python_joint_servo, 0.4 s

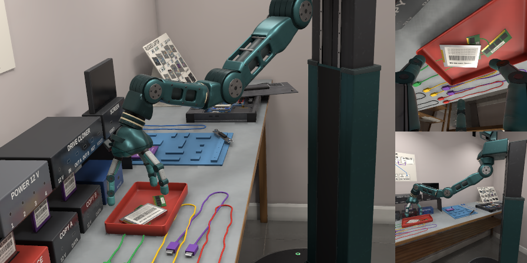R joints -18 54 53 -2 -73 -151, 658 222 83, -10 25 -96, -99 9 13, 131, tips 0 -84 152, 60 35 152, -59 34 153. Torso joints 604. Base. Camera 999 1330 602, -38 -87 -31, -90 42 -6
arm.servo_j([-0.310, 0.951, 0.930, -0.042, -1.271, -2.644])
arm.gripper.move(0.131)
arm.move_thumb(0.000, -0.084, 0.152)
arm.move_index(0.060, 0.035, 0.152)
arm.move_middle(-0.059, 0.034, 0.153)
torso.move(0.604)
base.move(0.000, 0.000, 0.000)

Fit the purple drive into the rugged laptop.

arm.servo_j([-0.310, 0.957, 0.945, -0.041, -1.296, -2.646])
arm.gripper.move(0.125)
arm.move_thumb(0.000, -0.074, 0.152)
arm.move_index(0.060, 0.034, 0.152)
arm.move_middle(-0.059, 0.033, 0.152)
